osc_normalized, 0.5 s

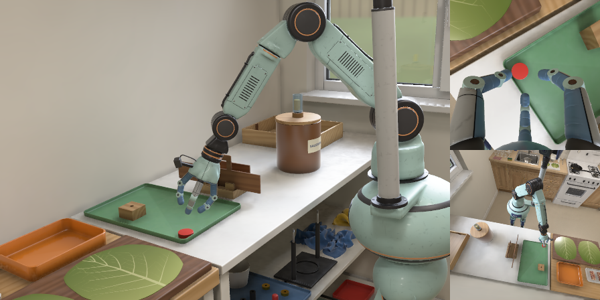R 438 389 89, 30 31 -90, 52 -84 -11, 51, tips 0 -34 146, 29 17 147, -29 17 146. Base. Camera -484 1446 666, 57 -77 -29, -81 -59 -5

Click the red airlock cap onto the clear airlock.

[-0.004, 0.070, -0.070, -0.067, 0.059, 0.047, 0.29, 0.000, 0.000, 0.000, 0.000, 0.000, 0.000, 0.000, 0.000, 0.000, 0.000, 0.000, 0.000]
